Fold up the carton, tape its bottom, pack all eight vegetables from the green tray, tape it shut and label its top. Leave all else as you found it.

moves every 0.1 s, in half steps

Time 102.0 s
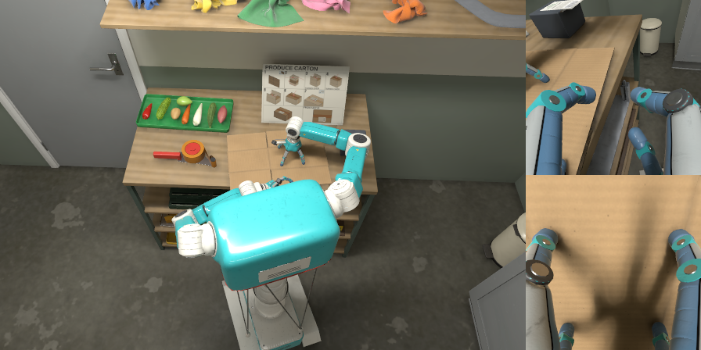C557 R533903538499600499562501579126t500427623i573500623m500573623r426500623e597842506 L529891483586541531550448431102t500531623i532500623m500416614r468500623e419882436

Rt500501500 L500520500
Rr502500500
Rt500501500 L504514498
Rr503500501
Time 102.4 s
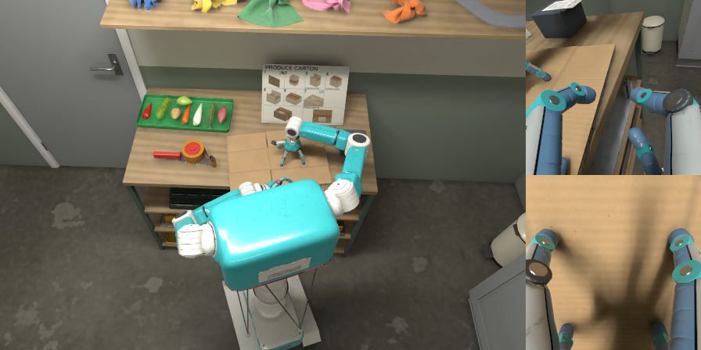C557 R533903537500600500562500579126t500427623i574500623m500574623r426500622e597842506 L528891483585542532551451430100t500532623i532500623m500418615r468500623e419883435

L502510496
Rt500501501i498500501m500498501 L504492482
R502512498i498500500r504500502 L506478464
L507482453
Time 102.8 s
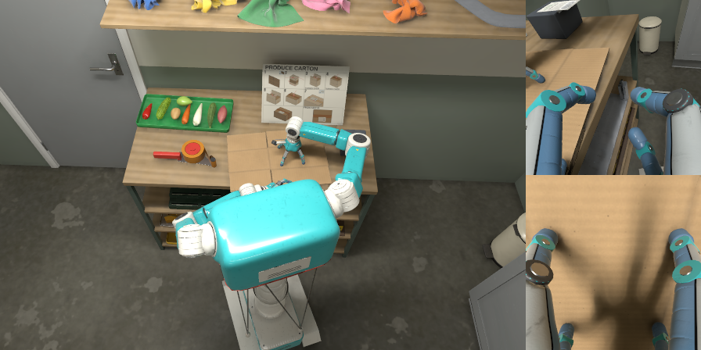C557 R533903538499600499562501579126t500427623i573500623m500573623r426500622e597842506 L529889478585542531551449431102t500532623i532500623m500416614r468500623e419884434

Rr504500502 L505496452
L503512472
Rt500502501i498500501r504500502 L501520494
L498514516
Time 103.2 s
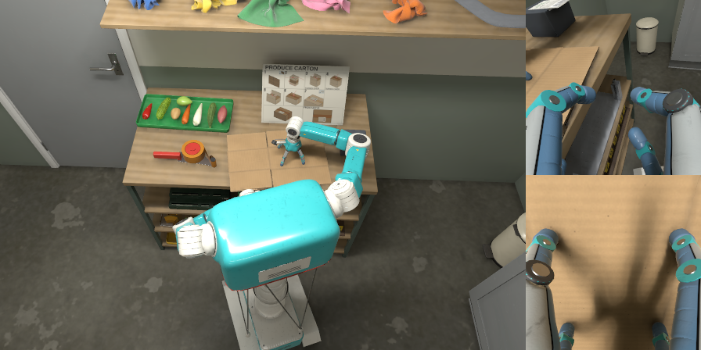C557 R533903538499600499562502579126t500427623i574500622m500573623r426500623e597842506 L530892473585542531550448431102t500532623i532500623m500416614r468500623e419887429

Rm500498501 L497502524
Rr505500502 L498498518
L499498508
Ri497500502
hold
Rm500497501 L500496502
